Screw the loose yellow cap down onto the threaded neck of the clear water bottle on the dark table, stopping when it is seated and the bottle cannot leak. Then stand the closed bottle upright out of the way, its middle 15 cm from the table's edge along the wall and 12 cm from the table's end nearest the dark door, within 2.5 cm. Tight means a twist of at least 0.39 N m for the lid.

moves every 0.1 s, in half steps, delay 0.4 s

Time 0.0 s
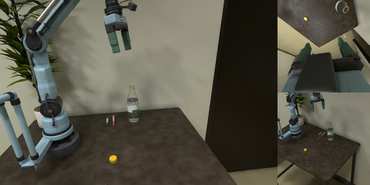C522 R483522419517598491537502593094

hold
R498512493
R495530485501504503496
R488556470503506503500
R483582455502508505492
R479606443504510506500
R478620436503512508489
R477624431503514508500
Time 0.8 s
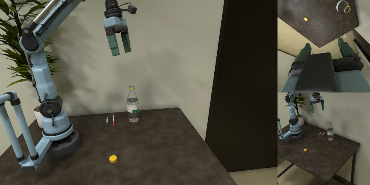C522 R483526417516598492538502593094

R477626431503514508496
R477626431505514508500
R476628433505514508497
R478626436503514508500
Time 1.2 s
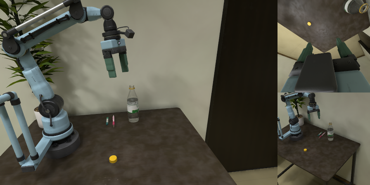C522 R479547406511599493544501590083

R477626438503512508500
R480624441504512506500
R482624446504514506496
R485620456503514503500
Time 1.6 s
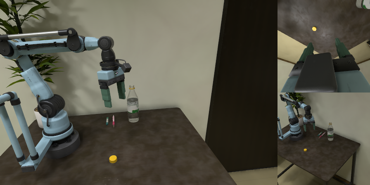C522 R474572393506600496552500585076

R488616463503512503500
R490596477501508503500
R494572487499506502500
R497542497500504500500
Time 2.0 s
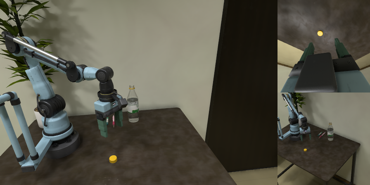C522 R471596382501600499560500580072

R500520500
hold
hold
hold
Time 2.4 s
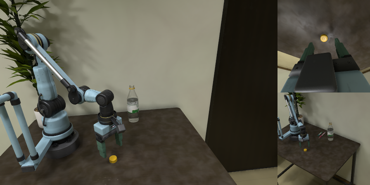C522 R469613378500600500564500577072

R503512499500500500488
R503526499500500500476
R503538499
R502540501500500500472
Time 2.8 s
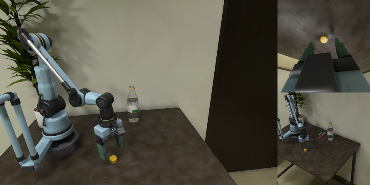C522 R469615378500600500565500576072

R502536501
R500528500
R500516500
hold
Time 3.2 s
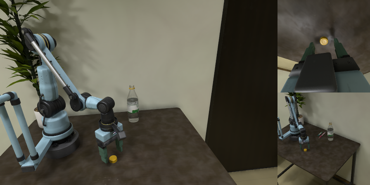C522 R470621378500600500565500576052

hold
R500500500500500500460
R500500500500500500460
R500500500500500500460
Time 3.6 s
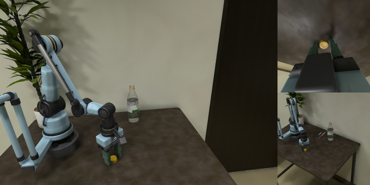C522 R470625378500600500564500576044

hold
R500500500500500500464
hold
hold
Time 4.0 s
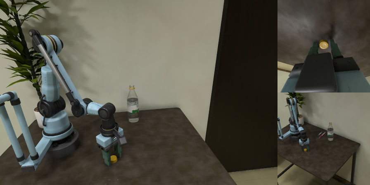C522 R470625378500600500564500576043

hold
R500482500
R500460504500496500500
R505434519500488500500
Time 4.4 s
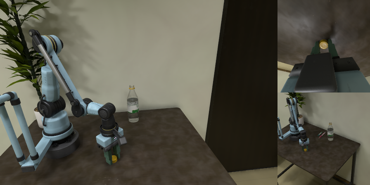C522 R470625378500600500564500576030

R509418538500480500500
R514408563500472500500
R518404582500466500500
R522402594500462500500
